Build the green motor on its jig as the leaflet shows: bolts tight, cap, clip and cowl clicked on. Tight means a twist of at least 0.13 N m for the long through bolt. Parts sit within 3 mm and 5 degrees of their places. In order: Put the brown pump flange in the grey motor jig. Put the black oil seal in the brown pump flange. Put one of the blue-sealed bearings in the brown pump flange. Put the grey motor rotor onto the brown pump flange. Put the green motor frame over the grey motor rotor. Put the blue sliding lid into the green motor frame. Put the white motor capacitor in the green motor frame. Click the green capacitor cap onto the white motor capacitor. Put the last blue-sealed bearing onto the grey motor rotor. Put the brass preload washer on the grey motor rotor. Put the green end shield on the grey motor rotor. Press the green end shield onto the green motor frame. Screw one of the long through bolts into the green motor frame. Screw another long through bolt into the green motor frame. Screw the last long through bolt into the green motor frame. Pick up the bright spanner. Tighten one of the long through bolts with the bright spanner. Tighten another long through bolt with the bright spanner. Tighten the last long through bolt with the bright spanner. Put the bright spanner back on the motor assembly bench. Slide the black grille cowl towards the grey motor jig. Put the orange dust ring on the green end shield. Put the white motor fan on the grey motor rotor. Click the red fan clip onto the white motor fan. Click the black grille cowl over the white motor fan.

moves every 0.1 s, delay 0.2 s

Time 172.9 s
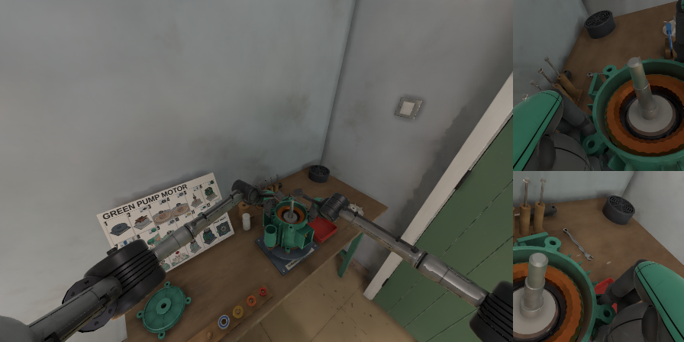C534 R548637375478597509538499593000t510540623i517554625m506545563r490543556l478542550e590577273 L511637381522597492463500407000t510462623i517447624m506455563r490457556l478458551e443581294

R507497500t499499499i499502499 L494497502t501501499i500500499
Rt501494500i499507500m500500502r500499502l500499501 Lt502507500i499494499m500500502r500501502l500501501
R502498500t504488501i499511501m500498506r500497503l501498505 L498498499t504510501i499489500m500502506r500500504l501503503
R501497499t505489502m500499504r500498506l500499504 L499498499t503508502i498488501m500501504r500501504l500502504
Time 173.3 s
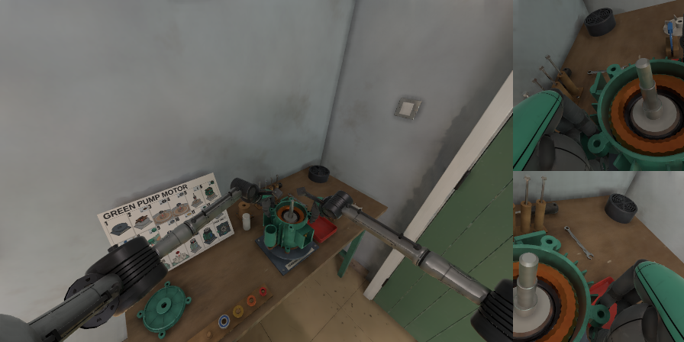C534 R550637375478597509537500593000t509538623i516555624m506545563r490543556l478542551e591577273 L510636381522597491463500407000t510464622i517444624m506455563r490457556l478458551e442581294

Rt503494501i499505500m500499506r500499504l501498504 L499498499t502504501i499494501m500501506l501501506
R500498500t502498501m500500505l501499504 L500498500t501501501i499497502m500500505r501503504
Rt501500500m500500505r500500502l501499504 Lm500500505r500502504l501500504
Rr500500502 Lt501500500r500501505
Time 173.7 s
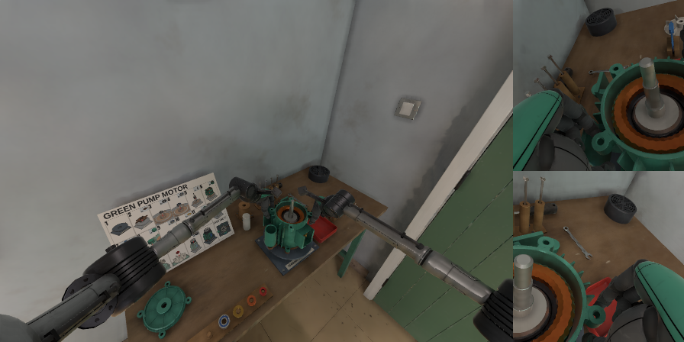C534 R550636375478597509537500593013t514527624i515566625m506544568r490540561l478540555e592576273 L509636381522597491463500407013t514473624i515434624m507456568r490458560l478460555e442581294

Rm500500502r500500502 Li500498500m500500502r500500502
Rr500500502l500500501 Lr500500502
R500491500r500500502 L500491499
R500477499r500500502 L500475499
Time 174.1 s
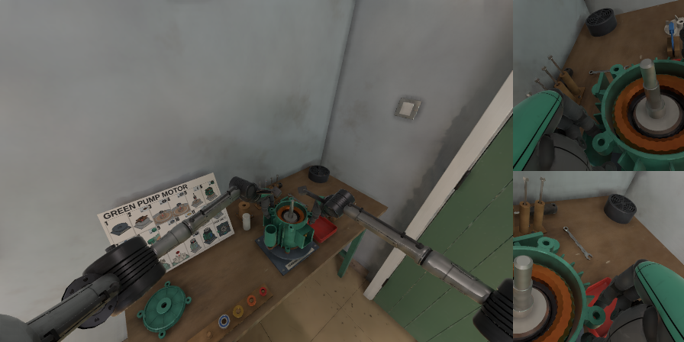C534 R550636375478597509537500593013t514527624i515567625m507543573r490540564l479539559e592576273 L509636381522597491463500407013t515473624i515434626m507456573r490460565l479460559e442581294

R502465493500498499500e515487498 L494463495501499501500
R505460482499496498500e523484492 L482461485501499502500i499500500
R509464469499493496500e530484483 L470468475501498503500i500501500
R512472459499491495500 L461476468501498504500
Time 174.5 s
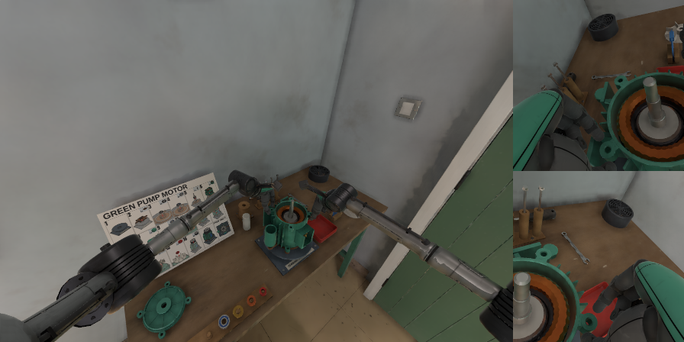C534 R550627373479597509536500593013t514527624i515567625m507543574r490540566l479539560e597572272 L508625380521597492464501407014t515473624i515432625m507456574r490460566l479460559e435581293

R514480452498490494500 L457483464501497505500
R515483450498489494500 L456486463500497505500
R515483450498489494500 L457487463500498505500
R515484450498489494500 L456487464500498505500e454492476
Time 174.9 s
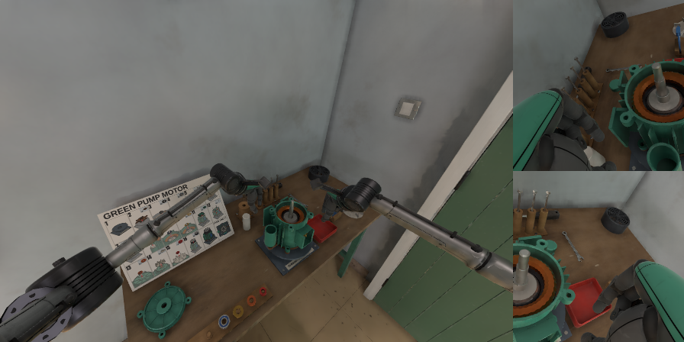C534 R556616358485599506525498597013t514527624i515567625m507543574r490540566l479539560e611567260 L493616368516599496467501405013t515473624i515433625m507456574r490460566l479460559e417583286

R514483451498489494500 L456487463501497505500e454487475
R514484453497489494500 L456486463501497505500
R513485457498490495500 L457487464500498505500
R511487462498492496500 L458487465500498505500
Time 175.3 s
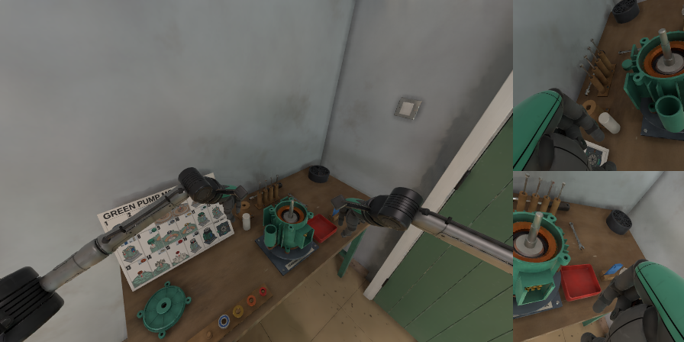C534 R562609338493600503510498600013t514527624i515567625m507543574r490540566l479539560e621557246 L476610353510600498471501404013t515473624i515433625m507456574r490460566l479460559e398579275

R509490468498493496500 L461488468500497505500
R507492475498494497500 L465489472500497504500
R506495484499496498500 L471491477500498503500
R503498493 L477494481500499503500
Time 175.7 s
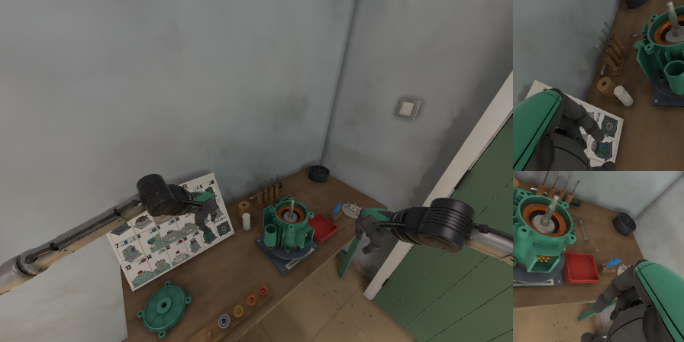C534 R567603324499600501499499600013t514527624i515567625m507543574r490540566l479539560e626548235 L459605339503600500475501403013t515473624i515433625m507456574r490460566l479460559e383568263

L486496487
R500500500 L493498495
hold
hold
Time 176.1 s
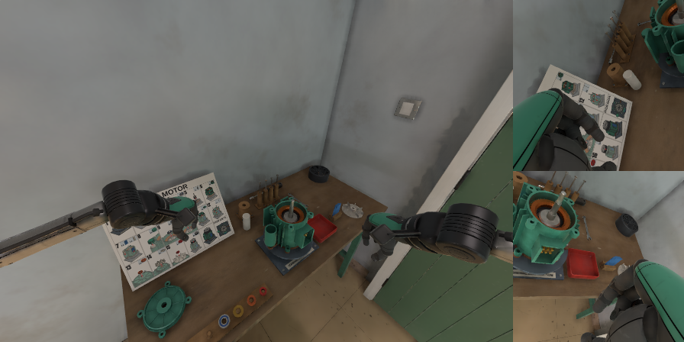C534 R568603321500600500496500600013t514527624i515567625m507543574r490540566l479539560e626546233 L451602333500600501476501403013t515473624i515433625m507456574r490460566l479460559e377558257

hold
Ri500501500
Rt500496501i500506501m499500504
Rt500484502i501517502m499504521
Rt500471501i504528501m498525542
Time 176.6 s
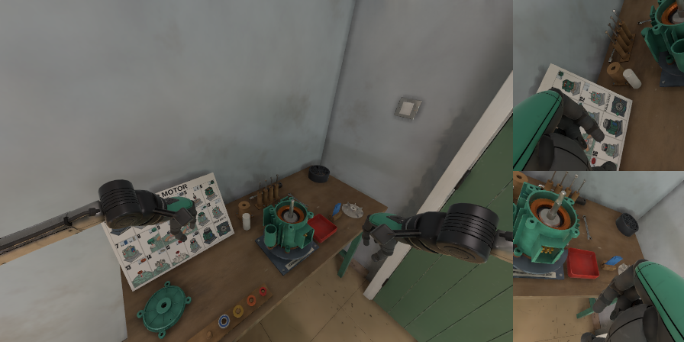C534 R568603320500600500496500600014t514527624i515567625m507543574r490540566l479539560e626546232 L451602333500600500476500403013t515473624i515433625m507456574r490460566l479460559e377558257

Rt501468498i507530498m499549544
Rt501477496m500556526
Ri505510498m502535507
Rt500495499m502518500
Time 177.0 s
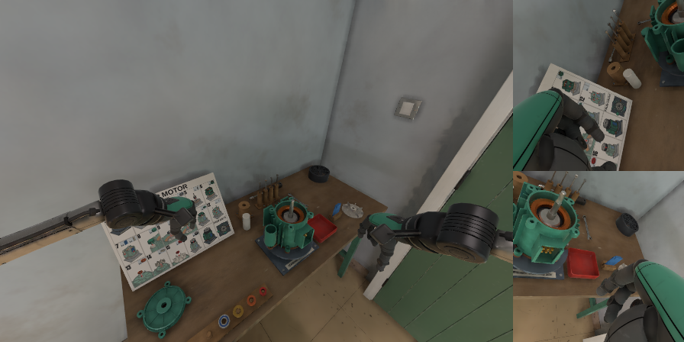C534 R568603320500600500496500600067t515500626i519596627m504567618r490540566l479539560e626546232 L451602333500600500476500403013t515473624i515433625m507456574r490460566l479460559e377558257

hold
hold
B501495504
B504487513
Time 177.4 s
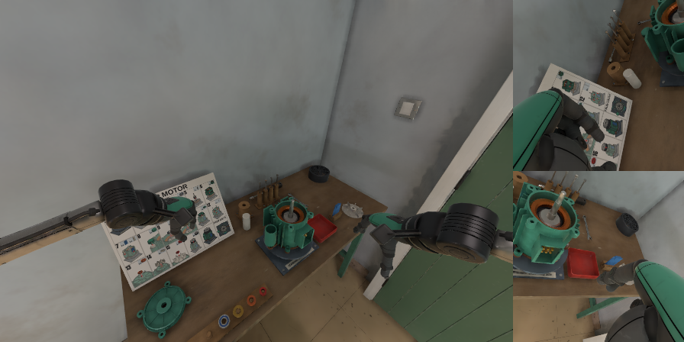C534 R568603320500600500496500600096t515487623i524605625m506606626r490540566l479539560e626546232 L451602333500600500476500403013t515473624i515433625m507456574r490460566l479460559e377558257

B508477523
B511468533
B514459541
B517451550
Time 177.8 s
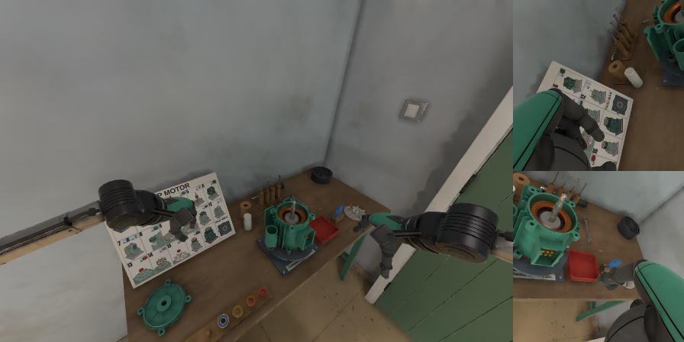C533 R568602321500600500496500600096t515487623i524604625m507607626r490540566l479539560e628546233 L452602333501600500476501403013t515473624i515433625m507456574r490460566l479460559e379558257

B519444556
B521439563
B524435567
B525432570
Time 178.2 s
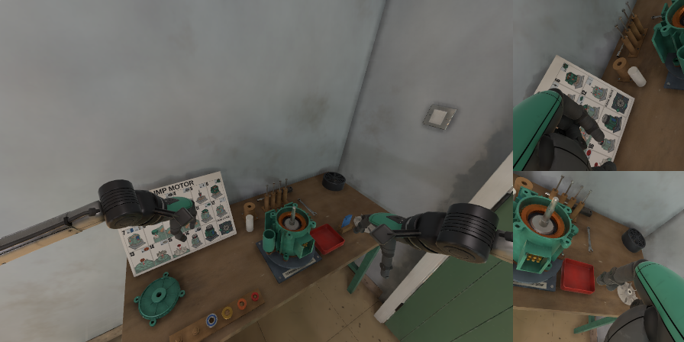C534 R568602320500600500496500600096t515487623i524604625m507607626r490540566l479539560e630546236 L451602333500600500476500403013t515473624i515433625m507456574r490460566l479460559e380558255

B526430571
B526430571
B525432570
B523435567
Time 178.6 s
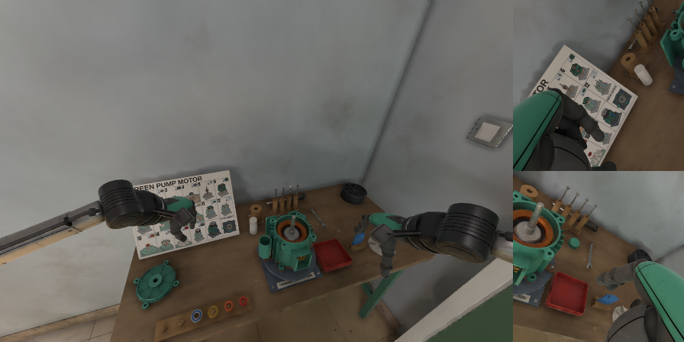C534 R568603321500600500496500600096t515487623i524604625m507607626r490540566l479539560e626546233 L451602333500600500476500403013t515473624i515433625m507456574r490460566l479460559e377558257

B522439562
B520444556
B516452549
B513459541
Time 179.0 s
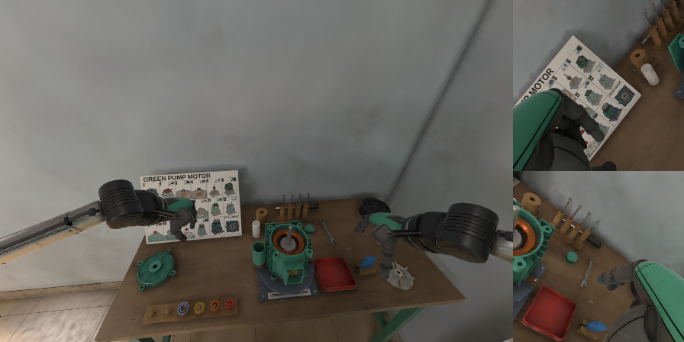C534 R568603321500600500496500600096t515487623i524604625m507607626r490540566l479539560e626546233 L451602333500600500476500403013t515473624i515433625m507456574r490460566l479460559e377558257

B510468532
B508477523
L497500499 B504488513
hold
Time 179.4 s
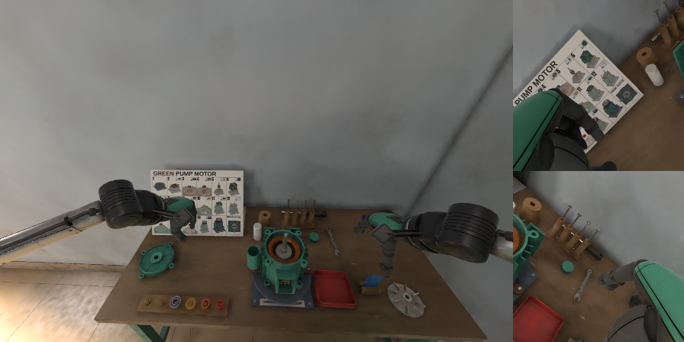C534 R568603320500600500496500600096t515487623i524604625m507607625r490540566l479539560e625546232 L451602333500600500476500403013t515473624i515433625m507456574r490460566l479460559e376558257

hold
hold
hold
hold
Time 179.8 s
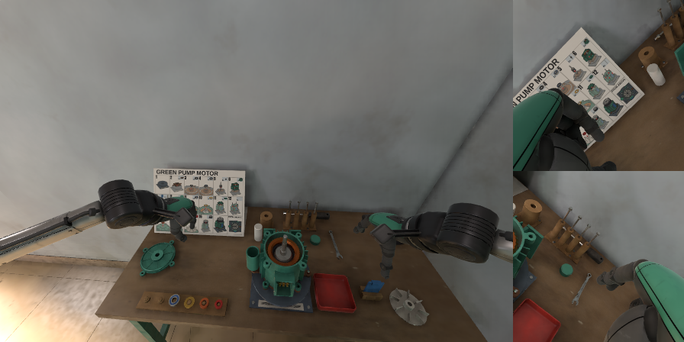C534 R568602320500600500496500600096t515487623i524604625m507607625r490540566l479539560e627546232 L451602332500600500476500403013t515473624i515433625m507456574r490460566l479460559e377558257

hold
hold
hold
hold
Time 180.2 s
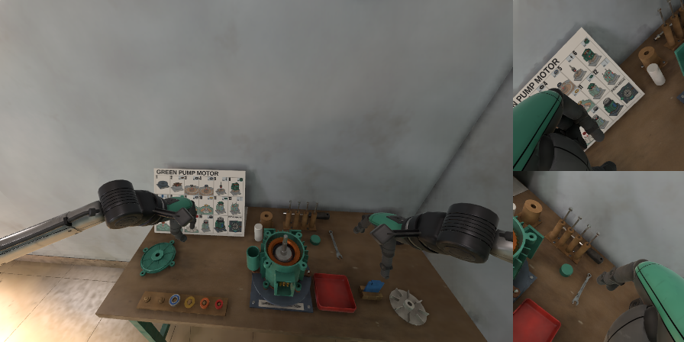C534 R568603320500600500496500600096t515487623i524604625m507607625r490540566l479539560e626546232 L451602332500600500476500403013t515473624i515433625m507456574r490460566l479460559e377558257

R500502500 L500502500
R500509500e500513499 L500509500e501512499
R500517500e499525499 L500517500e501523499
R500524499e499533499 L500523500e501531500
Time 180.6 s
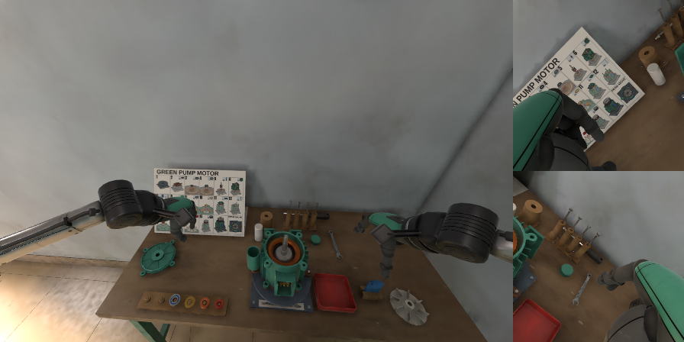C534 R568603320500600500496500600096t515487623i524604625m507607625r490540566l479539560e627546233 L451602333500600500476500403013t515473624i515433625m507456574r490460566l479460559e377558257

R500520501e500530499 L500520500e501529501
R500514500e499523499 L500514500e501522500
R500504500e499513499 Le501512499
Re499504499
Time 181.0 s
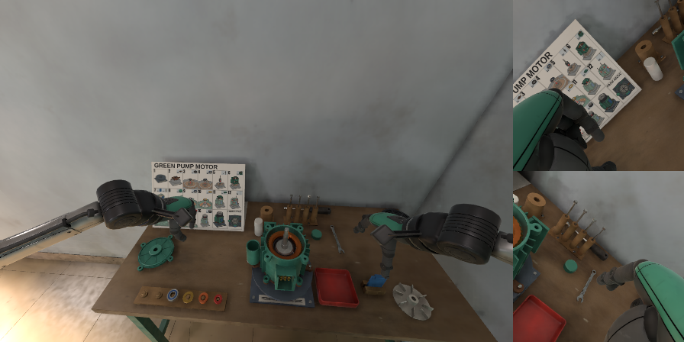C534 R568602319500600500497500600096t515487623i524604625m507607625r490540566l479539560e626549231 L451602331500600500476500403013t515473624i515433625m507456574r490460566l479460559e377561255

L500499499
hold
hold
hold
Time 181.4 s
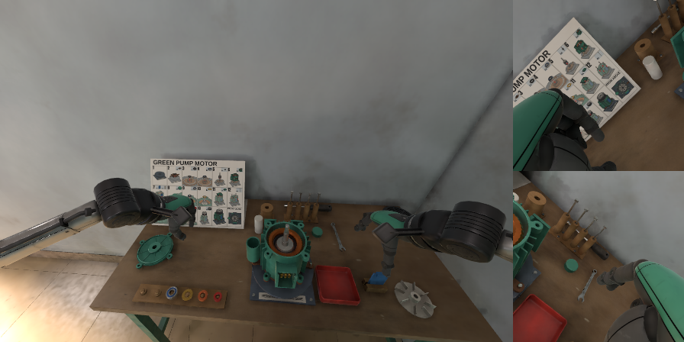C534 R568602319500600500496500600096t515487623i524604625m507607625r490540566l479539560e626550230 L451602331500600500476500403013t515473624i515433625m507456574r490460566l479460559e378561255

hold
R510510503500501500500t500509502i500496501m500496500
R520521507500502500500t500514502i500490501m500490500
R529530510500503500500t500515501i500490500m500488500
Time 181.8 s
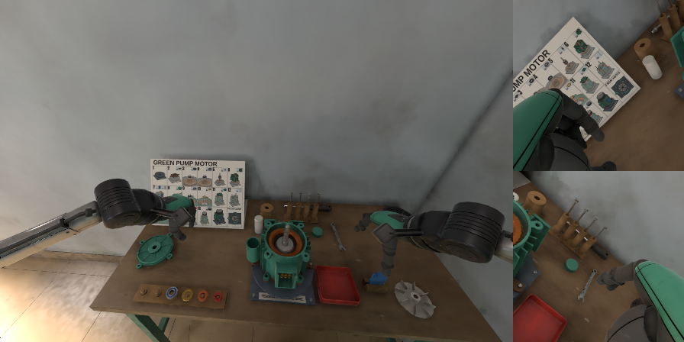C534 R568602319500600500497500600096t515488623i524604625m507607625r490540566l479539560e626550230 L451602331500600500476500403013t515473624i515433625m507456574r490460566l479460559e378561255

R533534512500503500500t500511500i500493499m500489500
R536536513500504500500t500509500i500492499m500488500
R536537513500504500500t500511500i500489500m500488500
R534535512500504500500t500512500i500489500m500488500
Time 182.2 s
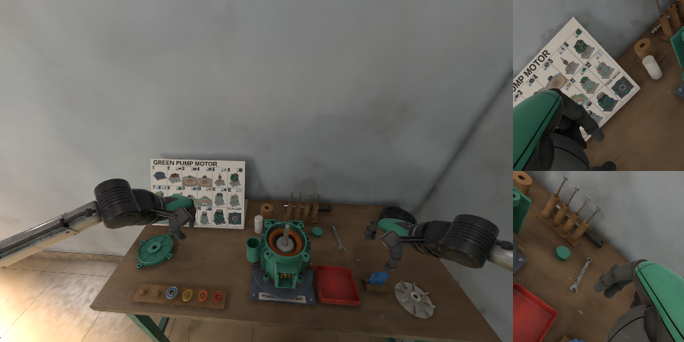C534 R581616324500600500501500600069t515506625i524590626m506590625r490540566l479539560e626551228 L451602331500600500476500403013t515473624i515433625m507456574r490460566l479460559e378561255

R531534511501503500500t500510500i500489500m500488500
R523532508501502500500t500509500i500489500m500488500
R514531505t500503499i500497499m500497499
R506527502500501499500t501518495i499490498m500491497r500500498l500501498
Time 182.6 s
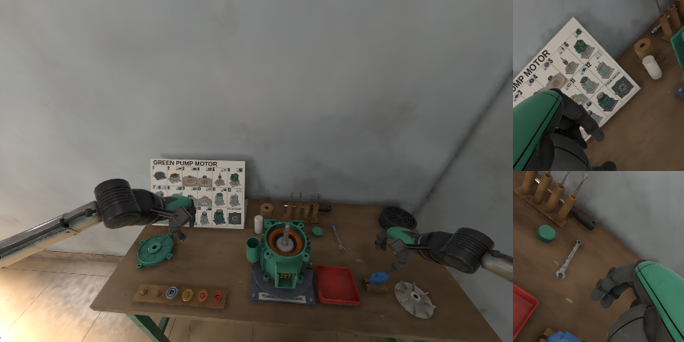C534 R593629328500600500505500600044t515518625i524577626m506576626r490540566l479539560e625554229 L451602331500600500476500403013t515473624i515433625m507456574r490460566l479460559e378561255

R501522500t500502500i500497500m500498500r499500500l501500500
R499512500t500509498i500494499m500494499r500500499l500500499
R500504500t499493502i501502501m500502501r500500501l500500501
Rm500502501
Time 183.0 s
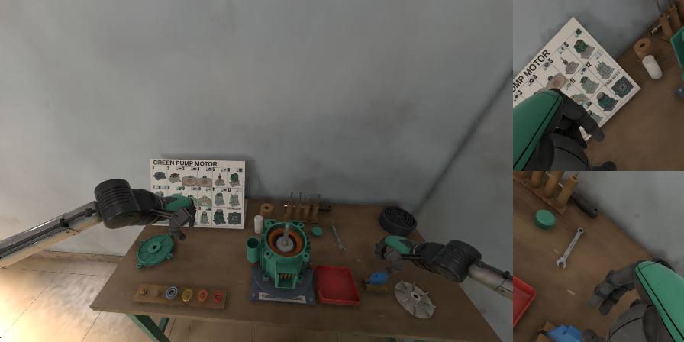C534 R595639329500600499506501600026t515528623i523569625m506569624r490540565l479539559e623561230 L451602331500600500476500403013t515473624i515433625m507456574r490460566l479460559e378561255

hold
hold
R502509498
R503518496500499500500
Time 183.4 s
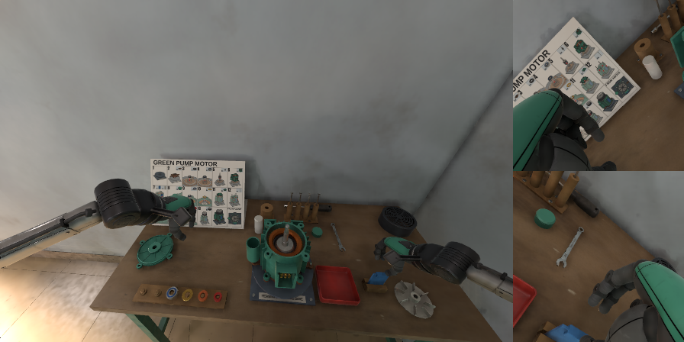C534 R595639329500600500506500600032t515523624i524571625m506571625r490540566l478539560e623561230 L451602331500600500476500403013t515473624i515433625m507456574r490460566l479460559e378561255

R503523495
R502521498
R501518499
R500515499
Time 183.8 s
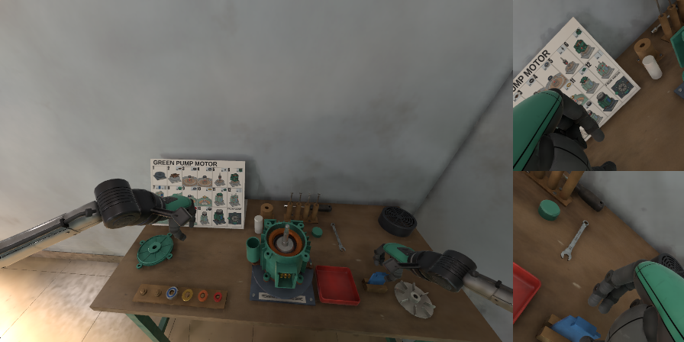C534 R596647327500600500505500600033t515523624i524571625m506571625r490540566l478539560e622564230 L451602331500600500476500403013t515473624i515433625m507456574r490460566l479460559e378561255

R501509499
hold
hold
R500499500
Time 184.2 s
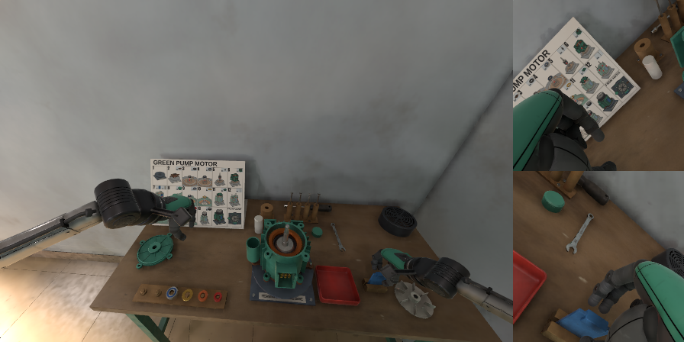C534 R596651327500600500505500600033t515523624i524571625m506571625r490540566l478539560e621566230 L451602331500600500476500403013t515473624i515433625m507456574r490460566l479460559e378561255

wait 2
Rt500504500i500497500m500497500
Rt500506500i500495500m500495500
Ri500495500m500495500
Rt500505500i500495500m500495500
Rt500504500i500495500m500495500
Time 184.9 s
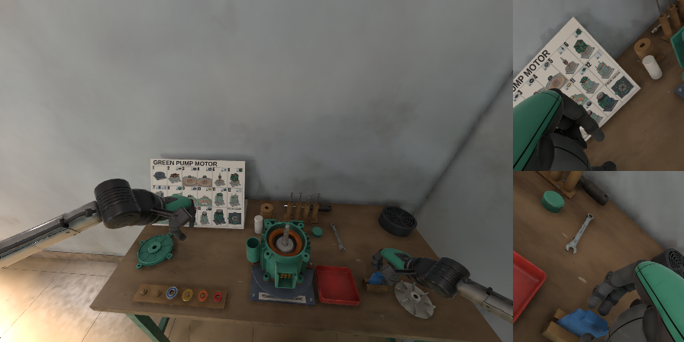C534 R596651327500600500505500600023t515528624i524566625m506566625r490540566l478539560e621566230 L451602331500600500476500403013t515473624i515433625m507456574r490460566l479460559e378561255

Rt500504500i500494500m500495500
Rt500504500i500494500m500495500
Rt500505500i500494500m500495500
Rt500505500i500494500m500495500
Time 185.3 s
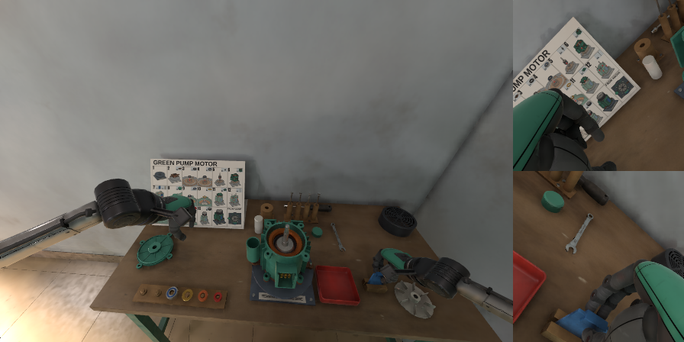C534 R596651327500600500505500600013t515532624i524560626m506561625r490540566l478539560e621566230 L451602331500600500476500403013t515473624i515433625m507456574r490460566l479460559e378561255

Rt500500499i499499500
Rt501509497i498495498m500497498r500500499l500500499
Rt502518493i498492496m499494496r500500497l501500497
Rt503524491i498489496m499491495
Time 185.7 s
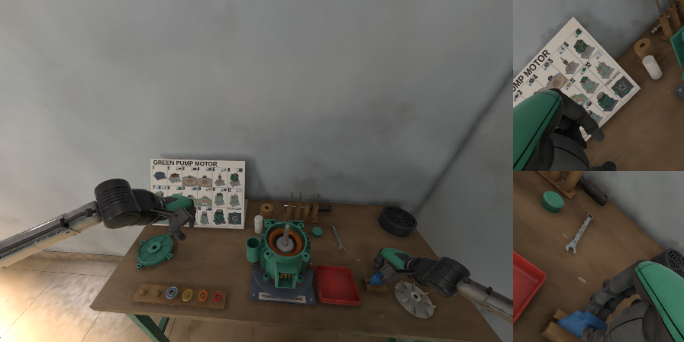C534 R596651327500600500505500600009t515533625i524557626m507557626r490540566l478539559e621566230 L451602331500600500476500403013t515473624i515433625m507456574r490460566l479460559e378561255

Rr500500497l501501497
Rt502521492r500500497
Rl500500498
Ri498489495r500500497l500500498
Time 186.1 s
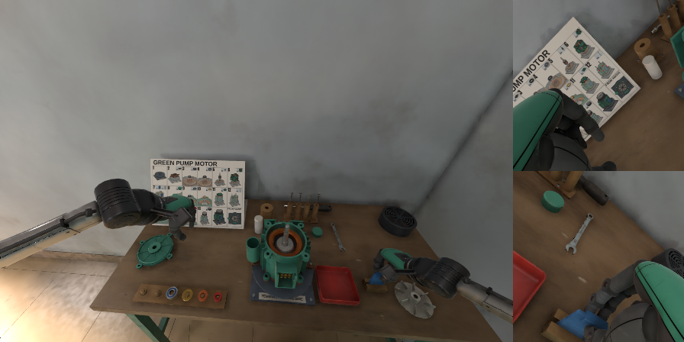C534 R596651327500600500505500600007t515535624i524557626m506557625r490540562l479540556e621566230 L451602331500600500476500403013t515473624i515433625m507456574r490460566l479460559e378561255

hold
R500494500r500501497l500501498
R500484500
R496472500
R488463498r500501498l500501498
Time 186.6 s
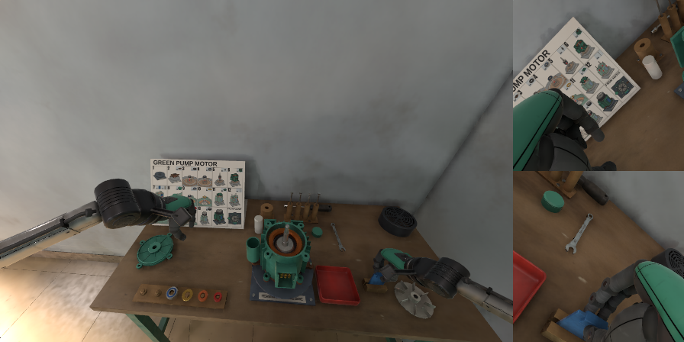C534 R596651327500600500505500600007t515535624i524556625m506557625r490540559l479540553e621566230 L451602331500600500476500403013t515473624i515433625m507456574r490460566l479460559e378561255

R477459497
R466462495
R459466494i497490496r499502499
R456467494
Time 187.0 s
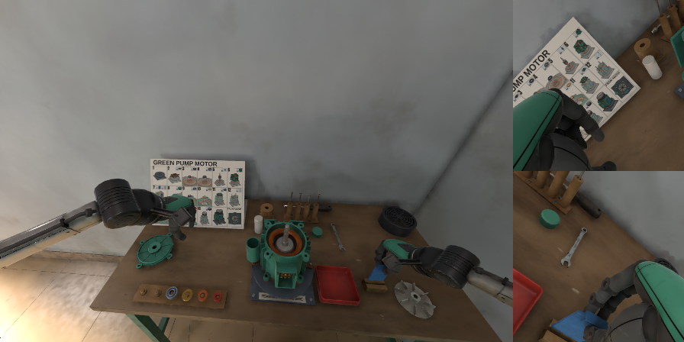C534 R592637327500600500505500600007t515535624i524556625m506557625r490542556l478542551e623559229 L451602331500600500476500403013t515473624i515433625m507456574r490460566l479460559e378561255

R456467494
R457467494
R457467494e494512516
R456467494
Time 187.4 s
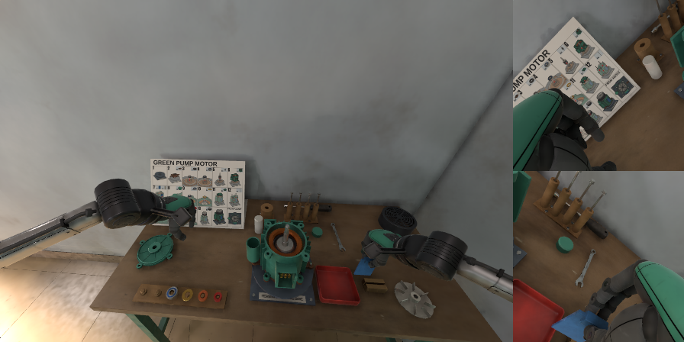C534 R575624324500600500505500600007t514535624i523557625m506557625r490543556l478542551e623560231 L451602331500600500476500403013t515473624i515433625m507456574r490460566l479460559e378561255

R456467494
R456468494
R457468494
R457467494
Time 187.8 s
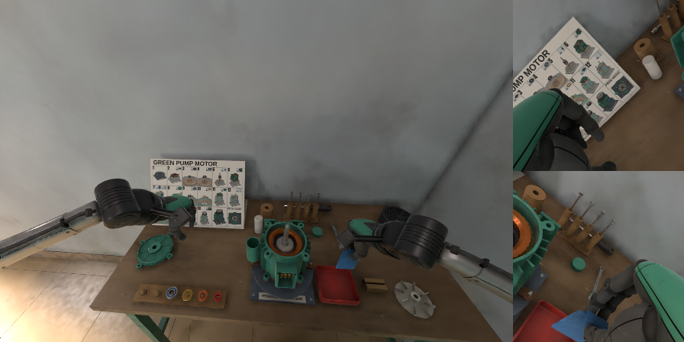C534 R555609321500600500505500600007t514535624i523557625m506557625r490543556l478542551e617569242 L451602331500600500476500403013t515473624i515433625m507456574r490460566l479460559e378561255

R456467494
R456467494
R455469494
R455471494e462501546
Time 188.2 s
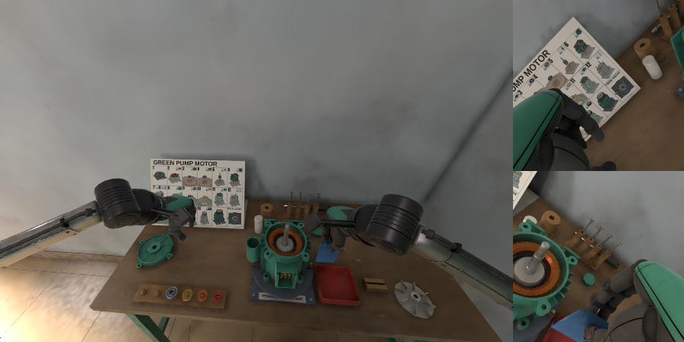C534 R538595319500600500506500600007t514535624i523557625m506557625r490543556l478542551e605576258 L451602331500600500476500403013t515473624i515433625m507456574r490460566l479460559e378561255

R460488495e472493536
R471515496e486497516
R484534498e497506497
R494539499
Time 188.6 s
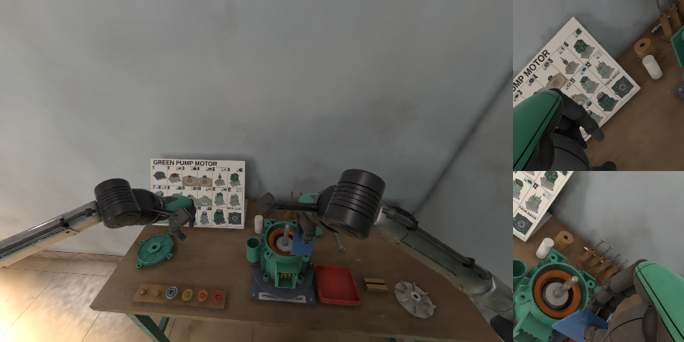C534 R521588317500600500505500600007t514535624i523557625m506557625r490543556l478542551e594576271 L451602331500600500476500403013t515473624i515433625m507456574r490460566l479460559e378561255

R500533500
R501527500
R500518500
R500509500
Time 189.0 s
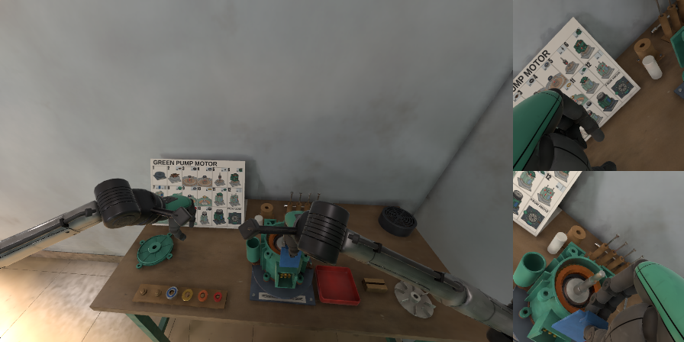C534 R518602316500600499505501600007t514535624i523557625m506557625r490543556l478542551e595580267 L451602331500600500476500403013t515473624i515433625m507456574r490460566l479460559e378561255

hold
hold
hold
hold
R500500500
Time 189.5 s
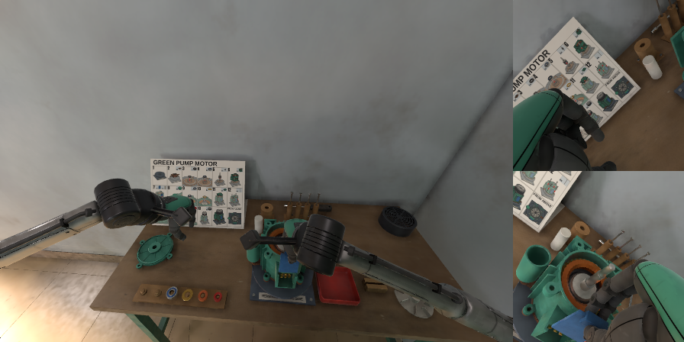C534 R518606316500600500505500600007t514535624i523557625m506557625r490543556l478542551e595580266 L451602331500600500476500403013t515473624i515433625m507456574r490460566l479460559e378561255

R499502500501500500500
R499504500501501499500
R499506500501501499500
R499506500501501499500
R499506499501501499500
